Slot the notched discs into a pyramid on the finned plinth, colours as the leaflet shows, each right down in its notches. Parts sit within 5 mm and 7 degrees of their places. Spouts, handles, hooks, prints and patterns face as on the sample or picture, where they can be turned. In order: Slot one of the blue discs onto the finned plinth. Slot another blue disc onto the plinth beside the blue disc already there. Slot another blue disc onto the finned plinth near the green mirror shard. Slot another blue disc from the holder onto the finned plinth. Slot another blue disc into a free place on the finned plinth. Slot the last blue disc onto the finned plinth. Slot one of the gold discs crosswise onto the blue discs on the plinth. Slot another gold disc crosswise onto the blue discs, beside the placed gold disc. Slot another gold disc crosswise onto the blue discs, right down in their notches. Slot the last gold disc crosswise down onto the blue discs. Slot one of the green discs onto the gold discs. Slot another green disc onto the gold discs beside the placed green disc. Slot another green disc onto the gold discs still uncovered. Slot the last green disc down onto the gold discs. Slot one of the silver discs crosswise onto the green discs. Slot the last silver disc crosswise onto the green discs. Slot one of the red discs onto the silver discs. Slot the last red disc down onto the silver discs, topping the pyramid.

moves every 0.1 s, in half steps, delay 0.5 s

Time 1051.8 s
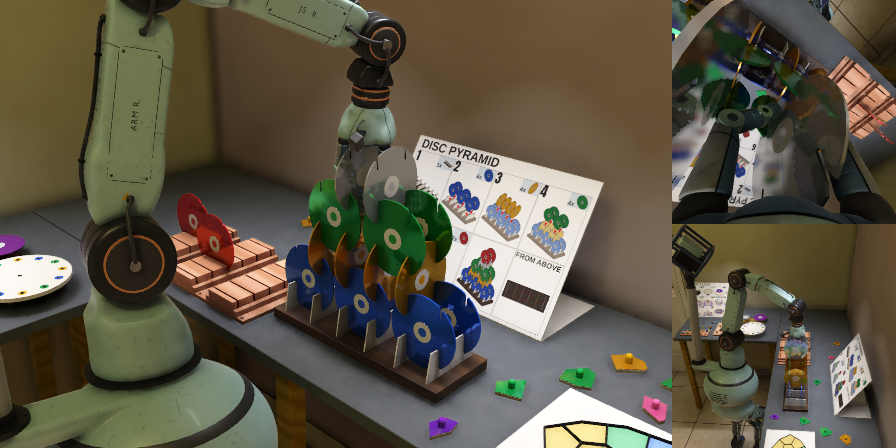C523 R511605539493600506429491570004t500487646i506505646m492505646e437519504

R502432502498502498500t500511494i486491490m515491490
R502456500t500519489i477486483m523487483
R500476500t500519489i477487482m523487482
hold
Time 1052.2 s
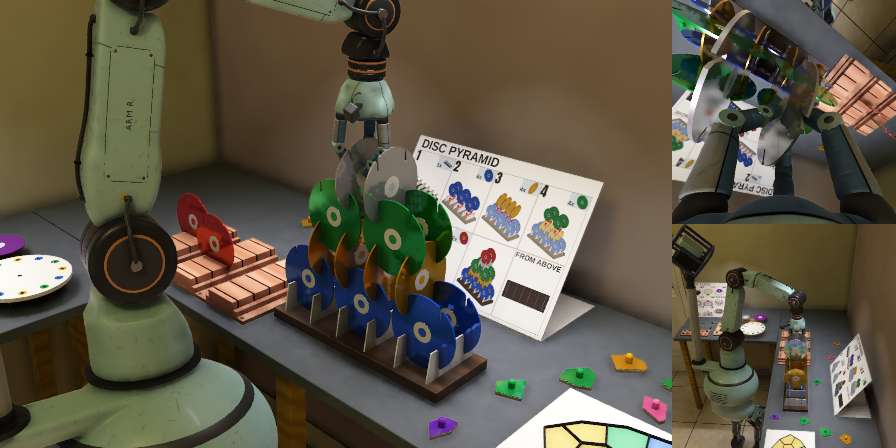C523 R511591539499600502432498573004t500488646i507505646m491505646e432518503

R500502500i478487482
R502510500
R500516500
R500522500
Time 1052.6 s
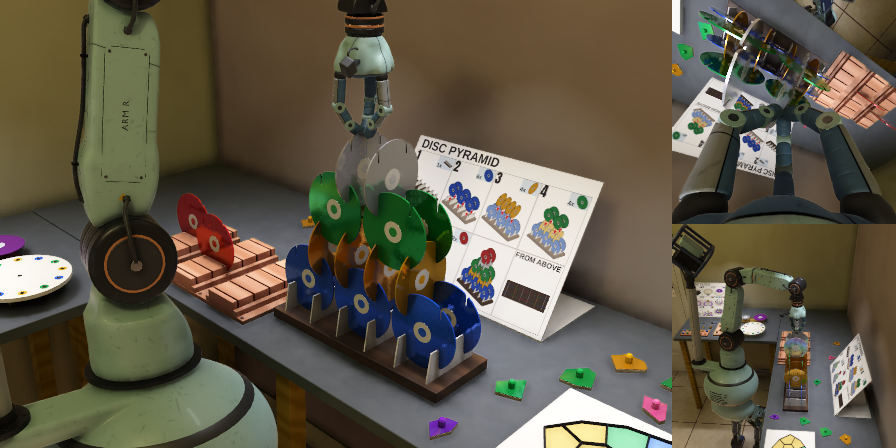C523 R511579539500600501433500574000t500490645i505503644m494503644e432518503

R500524500
R500522498
R498518498
R500514498
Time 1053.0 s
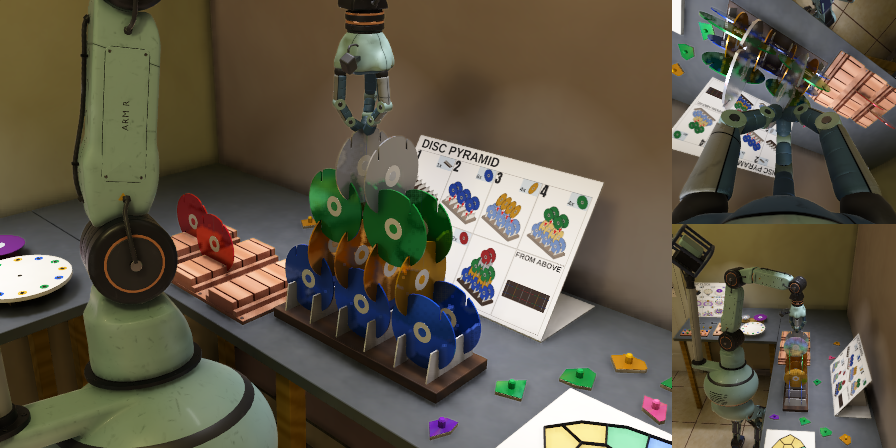C523 R511580539500600501433500574000t500490645i505503644m494503644e432518503

R500516498
hold
hold
hold
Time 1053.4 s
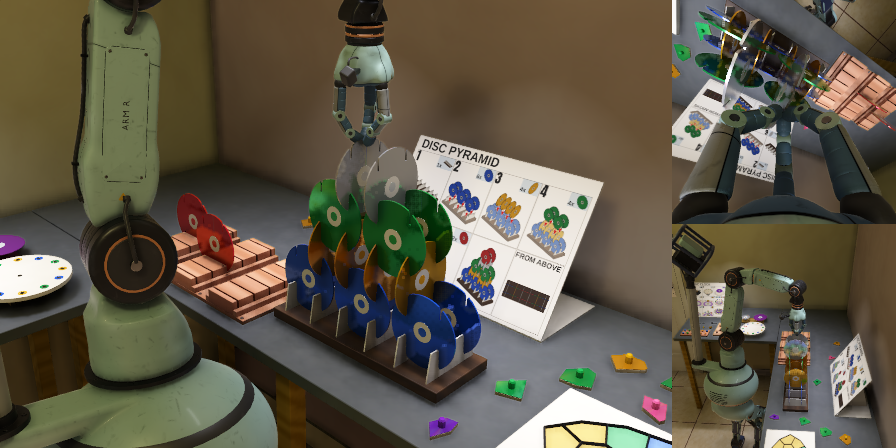C523 R511584539500600501433500574000t500490645i504503644m494503644e432518503

R500506498t500513492i483489487m518490487
R500500498t500510494i486491490m515492490
R500492500t500508496i488493493m512493493
R500486500t500510495i486492491m514492491
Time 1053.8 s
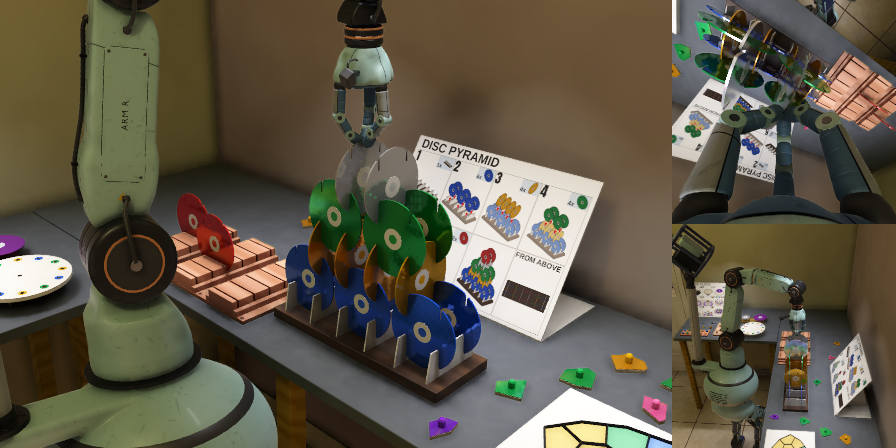C523 R511584539501600501433500574000t500490644i504503644m494503644e432518503

R500478500t500517490i479487483m521488483
R500478500t500518489i478487482m523487482
R500486500t500518489
R500494500i478487482
R500498500t500518489
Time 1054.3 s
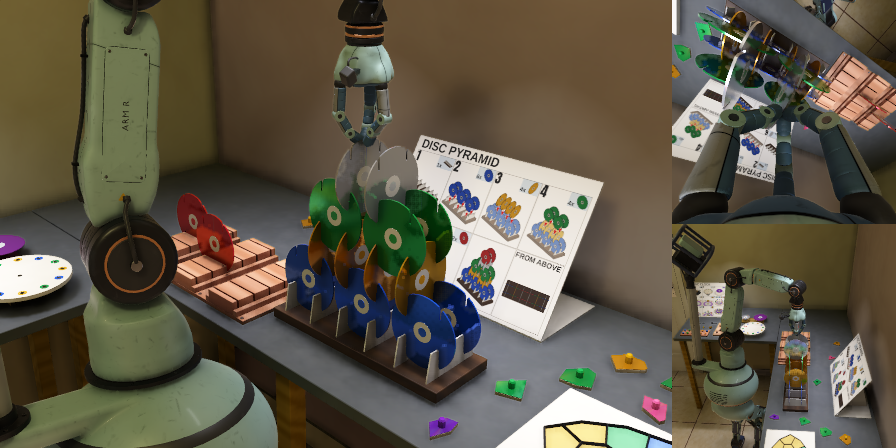C523 R511582539500600501433500574000t500489645i505503645m494503645e432518503

hold
hold
R500504500
R500510500
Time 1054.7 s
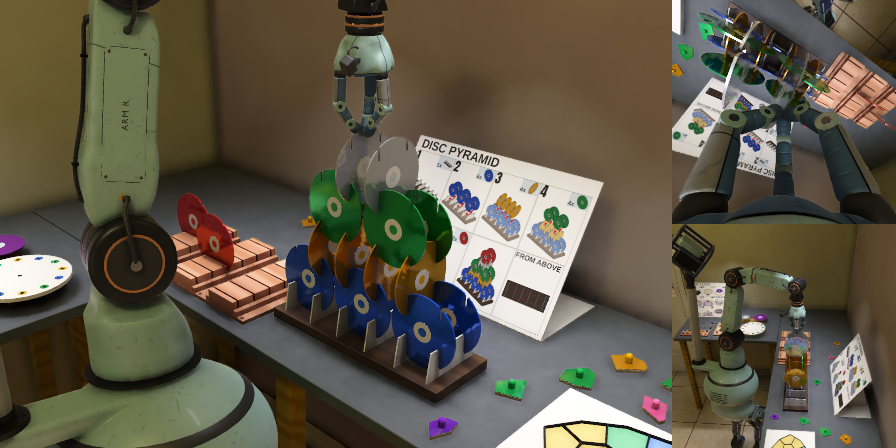C523 R511579539500600501433500574000t500490645i505503644m494503644e432518503

R500514500
R500514500
R500516500
R500516500
R500514500
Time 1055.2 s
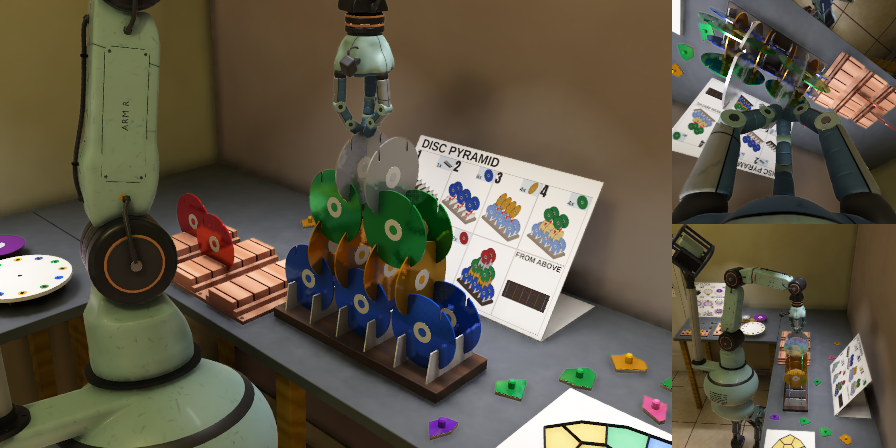C523 R511580539500600501433500574000t500490645i505503644m494503644e432518503

R500512500
hold
Ri478487482
hold
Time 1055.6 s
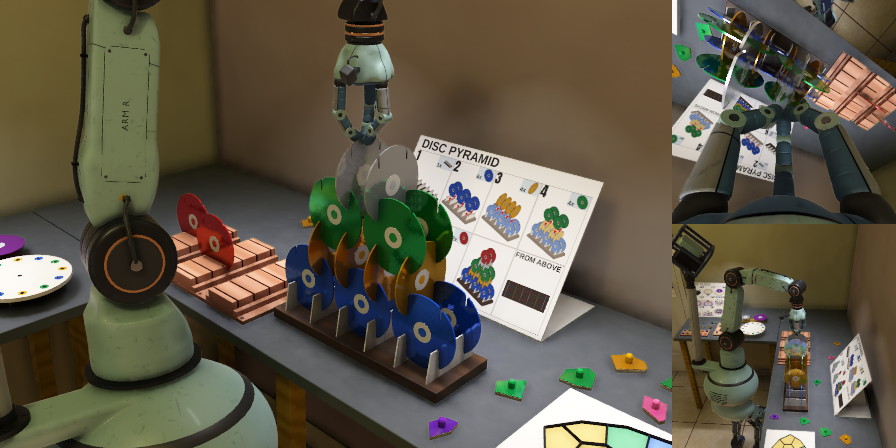C523 R511584539500600500433500574000t500490645i505503644m494503644e432518503

hold
R500508500t500509495i488493492m512493492
R500504500t500499500i499500500m501500500
R500502500t500498500i502501500m498501500
R502500498t500496500i503502500m497502500
R502494498i503502500
R500488498i502501500m498501500
R500480500t500501500i504502500m497502500
R500476500t500501502i499499502m501500502
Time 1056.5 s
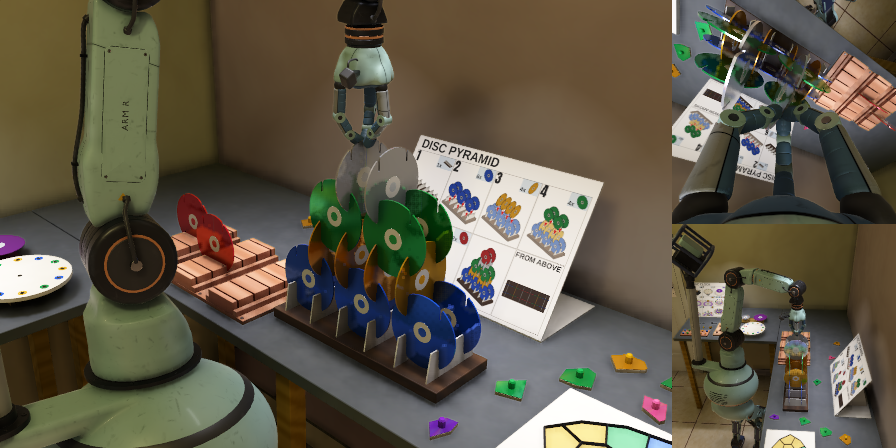C523 R511584539500600501433500574002t500488645i506504645m493504645e432518503

R500482500i499499502m501500502
R500490500t500502501
R500496500t500504500i496497500m504498500
Rt500505500i496497500m504497500
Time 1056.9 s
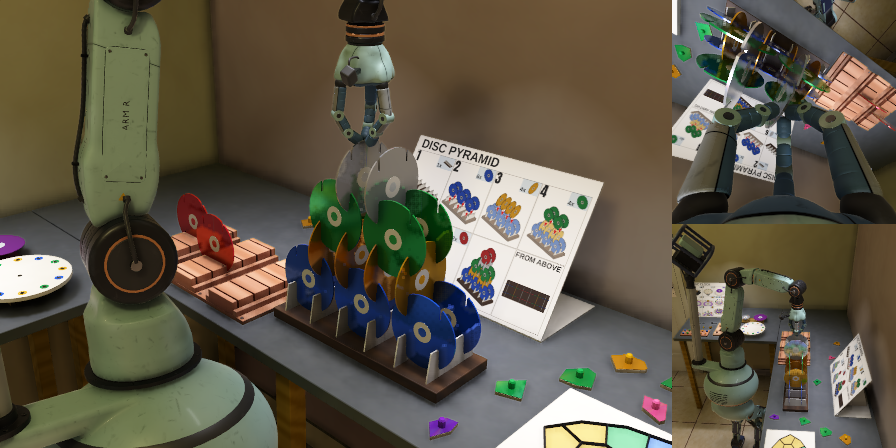C523 R511582538500600501433500574008t500485645i508505645m491505645e432518503

Rt500505500i496497500m504497500
R500504500t500505500m504497499
R500506500t500505500i497499499m504498499
R500506500t500503498i494497497m506497497
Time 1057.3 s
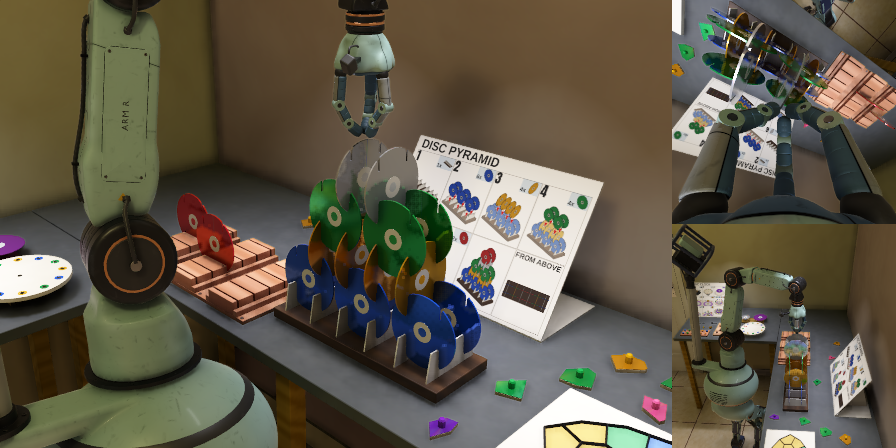C523 R511579538500600501433500574005t500488646i508505647m491505647e432518503

R500504500t500505497i492496496m508496496
hold
Rt500505498i493496496
hold
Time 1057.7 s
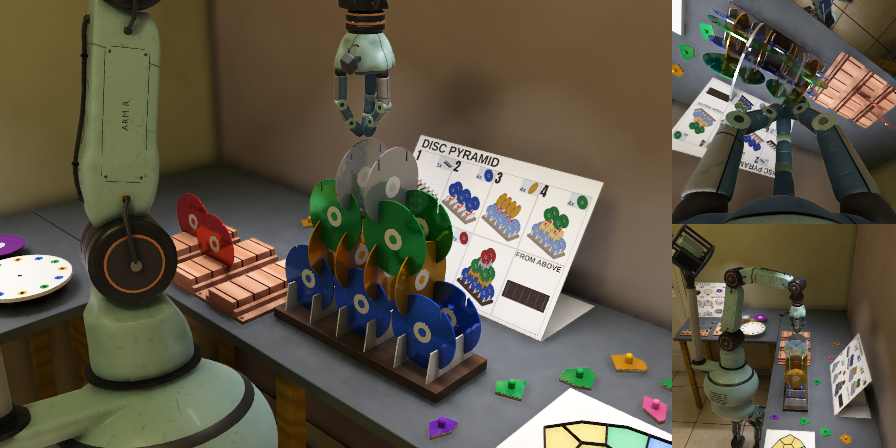C523 R511579538500600501433500574000t500491647i506503648m493504648e432518503

hold
R500506500
R500512500i494496496m507496496
R500516500
R500520498t500504498
R500524498t500506497i490494494m509495495
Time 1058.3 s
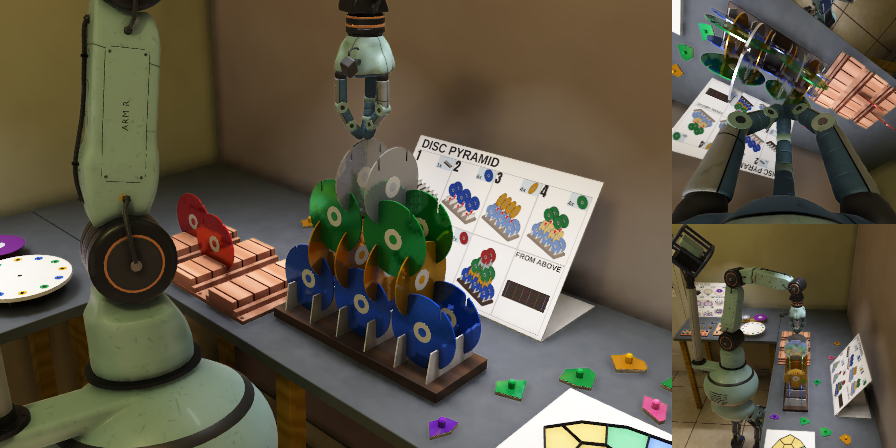C523 R511580538500600501433500574000t500492647i506503648m494503648e432518503

R500528500t500506497i489493494m510494494
R500530502t500506497i488493493m512493493
R500534502t500507497i487492492m513492492
Ri486491491m514491491
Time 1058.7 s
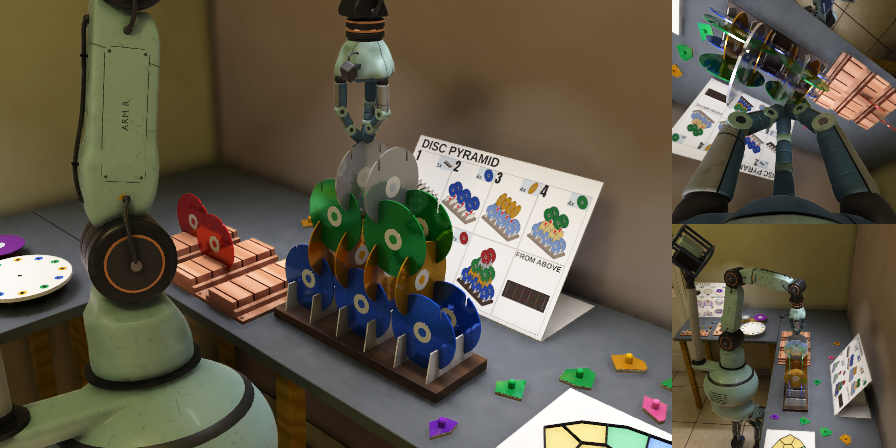C523 R511582538501600501433500574000t500494646i506503647m494503647e432518502

Rt500506498i484489490
R502532502i483488489m516489490
Rt500507498i482487488m517488489
Rt500507498i481486487m518487488
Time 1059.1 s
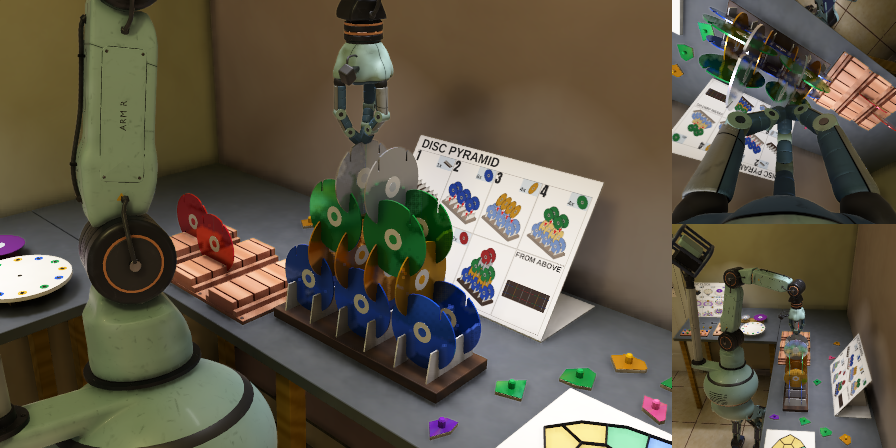C523 R511583538501600501433500574000t500497643i505505648m495505647e431518502

Rt500508497i480485485m519486486
R500530502i479485485
R500520502t500509496i478484483m521485484
R500510502t500510496i477483483
R500498502t500511495i476483482m522484483
R500488502t500509496i481487487m518488488
R500482502t500502499i495497496m505497497
R496482502t500491501i506503499m494503499
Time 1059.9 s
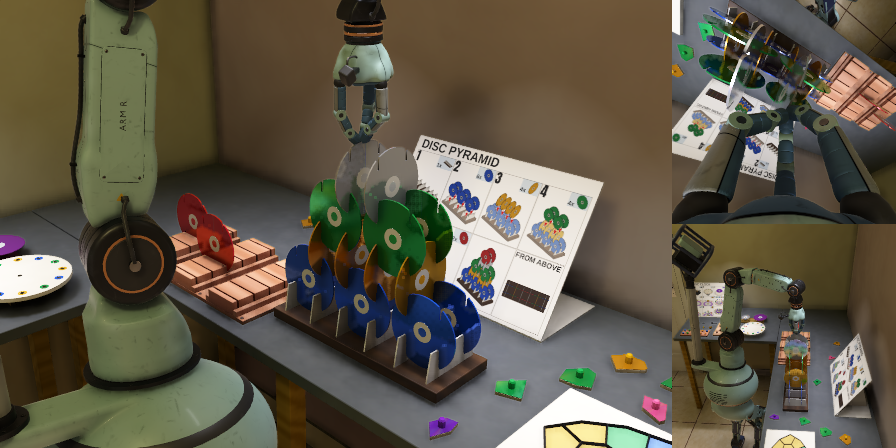C523 R511583538501600501433500574000t500498643i506506648m495506648e431518502

R483486513500502500500t500487501i510504498m490504498
R468492527500508500500t500488502i508503499
R453504540500518500500
R442514551500528500500t500497501i502501500
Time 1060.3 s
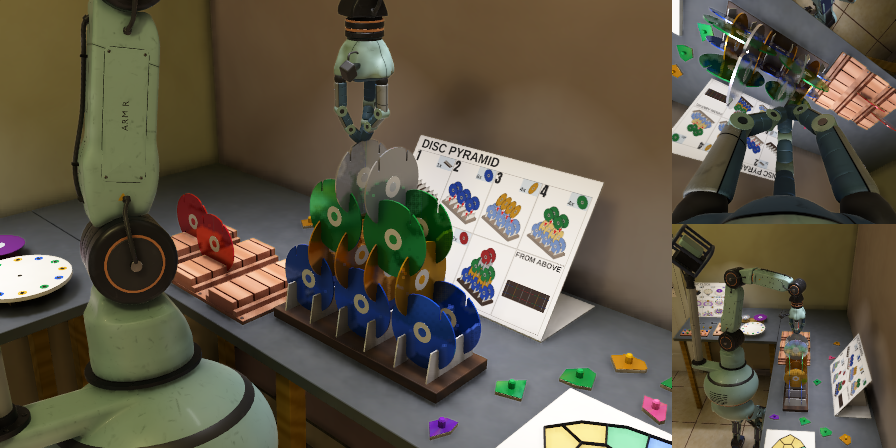C523 R511580538500600500433500574000t500496645i507506649m494506648e432518502

R436520555500534500500
R435524558500538500500
R433528558502538500500
R433532558502538500500
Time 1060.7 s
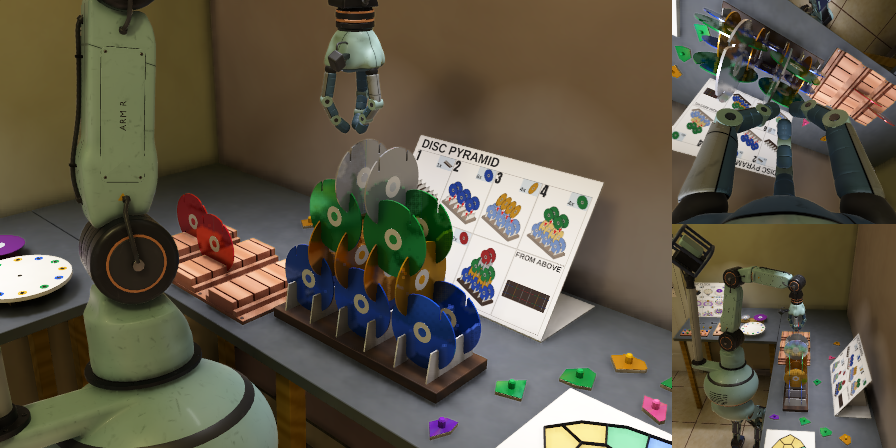C523 R504579544500600500438500579017t500484646i514509647m486509646e428518502

R433534558502540500500
R435534558502540500500
R435536558502538500500
R436540555500538500500
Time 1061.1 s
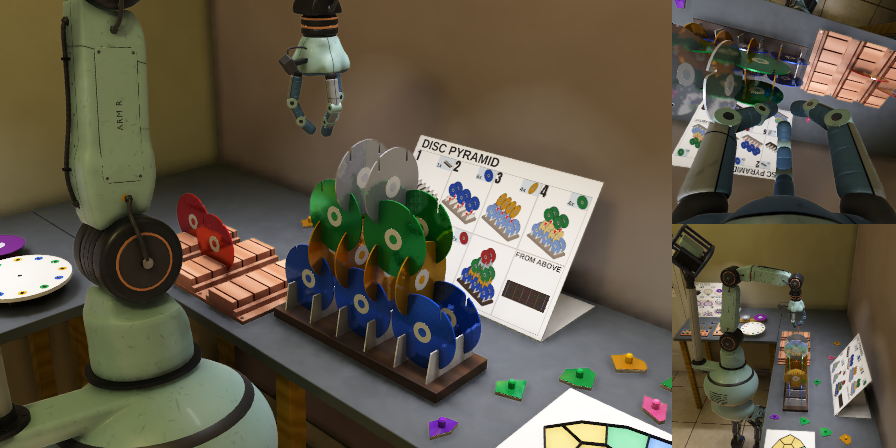C523 R490584556501600499462501593019t500483647i515509647m484509646e423518500

R438542555502538502500
R438542555502538502500
R438546553502540500500
R438548553502540500500
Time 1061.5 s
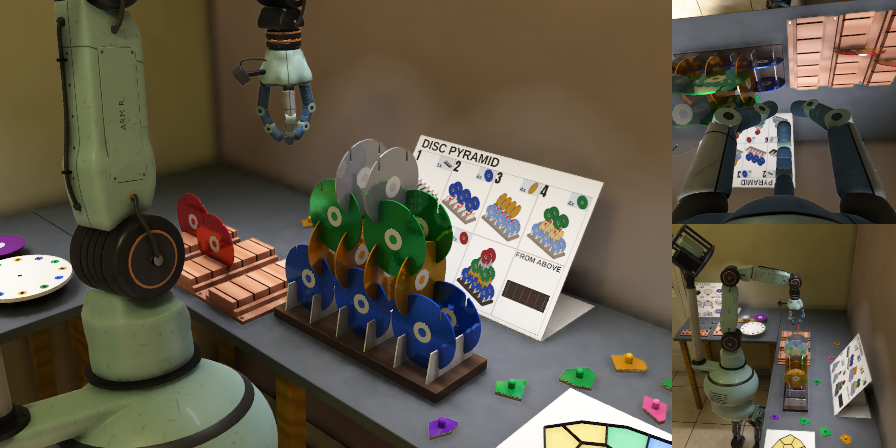C523 R475592568502600499491501600019t500483647i515509647m484509646e422518500

R440550551502538502500
R442554551502538502500
R446558549500540500500
R448560546500538500500
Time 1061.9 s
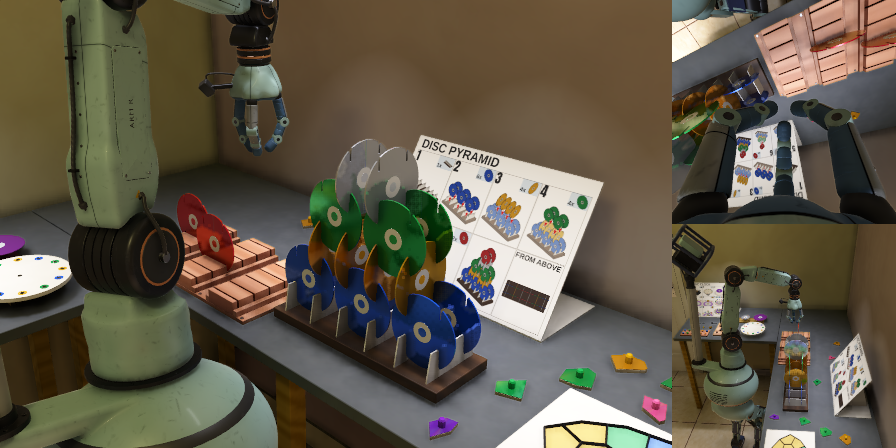C523 R462601580502600498520502598019t500483647i515509647m484509646e424518505

R453566542502538500500
R461570535502536500500
R472564526502530502500
R481556518502522502500
